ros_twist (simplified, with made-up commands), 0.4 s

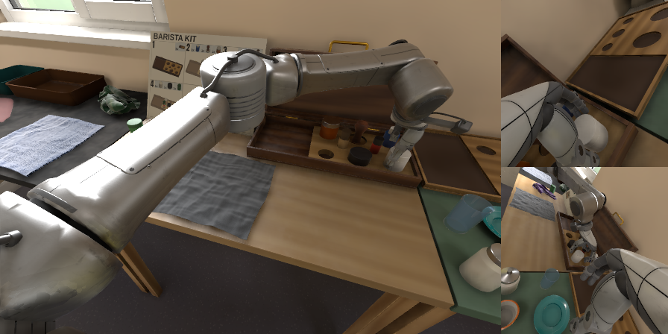R 539 -438 224, 0 0 -100, 62 79 0, 67, tips 12 9 134, 26 92 136, 7 93 135, -11 44 71. L 694 -212 59, 0 1 -100, -90 43 0, 67, tips 11 -7 134, 26 -91 136, 7 -91 135, -11 -44 67. Base. Head 17 41. Camera 136 21 431, 71 22 -66, 29 -96 0

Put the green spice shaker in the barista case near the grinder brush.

right_twist: {linear: {x: 0.000, y: 0.000, z: 0.000}, angular: {x: 0.00, y: 0.00, z: 0.00}}
right_gripper: {position: 0.067}
right_thumb: {thumb_x: 0.000, thumb_y: 0.000, thumb_z: 0.000}
right_index: {index_x: 0.000, index_y: 0.000, index_z: 0.000}
right_middle: {middle_x: 0.000, middle_y: 0.000, middle_z: 0.000}
right_ring: {ring_x: 0.000, ring_y: 0.000, ring_z: 0.000}
left_twist: {linear: {x: 0.000, y: 0.000, z: 0.000}, angular: {x: 0.00, y: 0.00, z: 0.00}}
left_gripper: {position: 0.067}
left_thumb: {thumb_x: 0.000, thumb_y: -0.006, thumb_z: 0.000}
left_index: {index_x: 0.000, index_y: 0.000, index_z: 0.000}
left_middle: {middle_x: -0.002, middle_y: -0.004, middle_z: 0.000}
left_ring: {ring_x: 0.000, ring_y: 0.000, ring_z: 0.005}
cmd_vel: {linear: {x: 0.000, y: 0.000}, angular: {z: 0.000}}
head: {pan: 0.00, tilt: 0.00}
